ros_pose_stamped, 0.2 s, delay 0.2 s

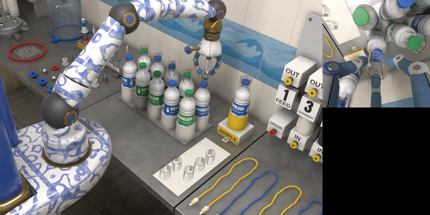R 615 -107 271, -1 1 -100, 77 64 0, 34, tips 0 -25 147, 22 13 147, -21 12 147. Base. Camera -342 -814 1027, 56 55 -62, 72 -69 4
pose: {position: {x: 0.6148, y: -0.1071, z: 0.2708}, orientation: {x: -0.426, y: -0.905, z: -0.002, w: 0.006}}
gripper: {position: 0.0337}
thumb: {thumb_x: 0.0000, thumb_y: -0.0249, thumb_z: 0.1466}
index: {index_x: 0.0218, index_y: 0.0128, index_z: 0.1469}
middle: {middle_x: -0.0214, middle_y: 0.0117, middle_z: 0.1466}
base: {forward: 0.0000, left: 0.0000, turn_left: 0.000}

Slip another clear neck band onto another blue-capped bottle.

pose: {position: {x: 0.6148, y: -0.1059, z: 0.2481}, orientation: {x: -0.426, y: -0.905, z: -0.002, w: 0.006}}
gripper: {position: 0.0186}
thumb: {thumb_x: 0.0000, thumb_y: -0.0222, thumb_z: 0.1457}
index: {index_x: 0.0190, index_y: 0.0114, index_z: 0.1461}
middle: {middle_x: -0.0189, middle_y: 0.0099, middle_z: 0.1455}
base: {forward: 0.0000, left: -0.0002, turn_left: 0.000}
